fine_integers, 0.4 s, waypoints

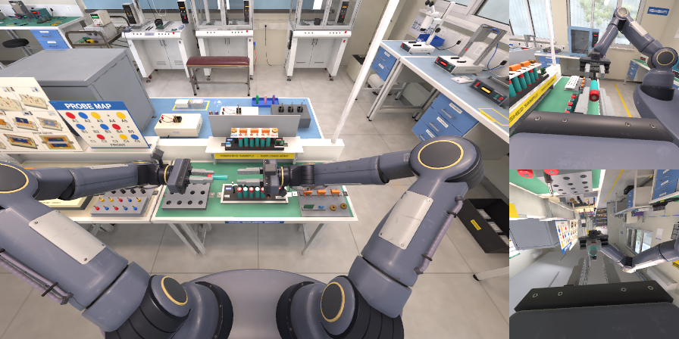R 422 45 215, 0 100 -3, -100 0 0, 32. L 424 147 213, 0 -100 -7, -100 0 0, 17. Base. Head 0 50. Camera 50 1 696, 64 0 -77, 0 -100 0
42246,4529,21471,-12277,12287,11988,3184,42382,14738,21321,12612,-12644,11702,1684,0,0,0,-8,8711

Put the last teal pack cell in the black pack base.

41621,5695,21705,-12095,12111,12112,3184,41710,13764,21744,12060,-12093,12049,0,11,-20,-2,-17,8711
